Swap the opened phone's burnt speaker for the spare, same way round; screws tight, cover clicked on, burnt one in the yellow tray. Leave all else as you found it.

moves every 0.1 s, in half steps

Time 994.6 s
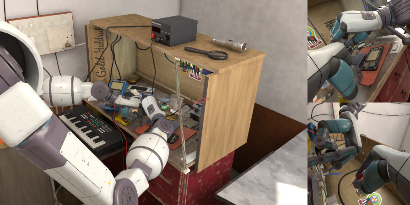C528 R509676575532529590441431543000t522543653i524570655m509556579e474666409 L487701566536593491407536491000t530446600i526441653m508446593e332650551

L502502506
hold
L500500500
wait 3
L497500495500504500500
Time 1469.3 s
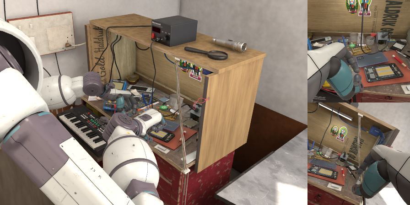C528 R506665496526586545566450557020t521530654i523586655m509555592e499636342 L478687561544587476451500413000t524455633i527428636m509446592e328660537

hold
R501498497
R501500497
hold
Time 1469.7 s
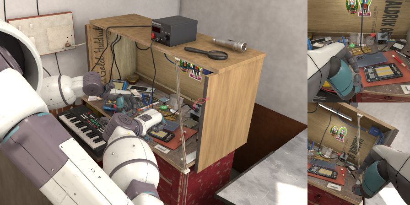C528 R506665495526585545566450557020t521530654i523586655m509555592e499636342 L478687561544587476451500413000t524455633i527428636m509446592e328660537

R500500500
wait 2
Lt500501502i499498502
Lt500510509i497487512
Lt500530520i495465519
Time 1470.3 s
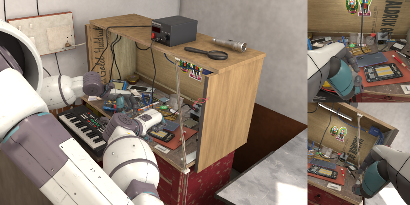C528 R506665495526585545566450557020t521530654i523586655m509555592e499636342 L478687561544587476451500413009t524461640i525419645m509446592e328660537

Lt500543518i495452513
Lt499542508i498460503
Lt498529499
Li501492499
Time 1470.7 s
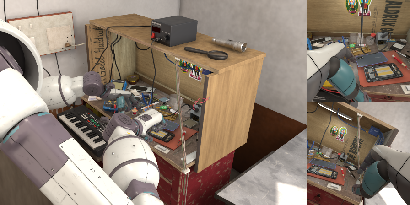C528 R506665495526585545566450557020t521530654i523586655m509555592e499636342 L478687561544587476451500413077t523507653i521373653m509446592e328660537

Lt499507499
hold
hold
hold
hold
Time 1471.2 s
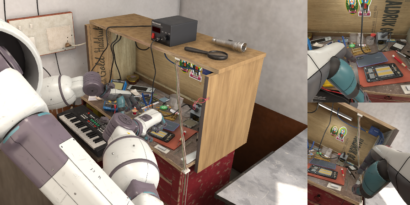C528 R506665495526585545566450557020t521530654i523586655m509555592e499636342 L478687561544587476451500413084t522514652i522372653m509446592e328660537

L516504502t500495501i500501500
L530508506t500491501i500505501
L540512507t499489501i499507501
L540510510t499489500i499506500
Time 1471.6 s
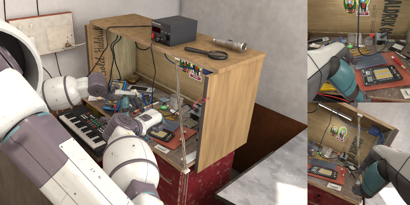C528 R506665495526585545566450557020t521530654i523586655m509555592e499636342 L484689562543587476451500413068t522503653i521383656m509446592e333661537

L539510508t500490500i500505499
L539508508t500490500i500503498
L538512507t500490500
L538512507t500489500i500503499
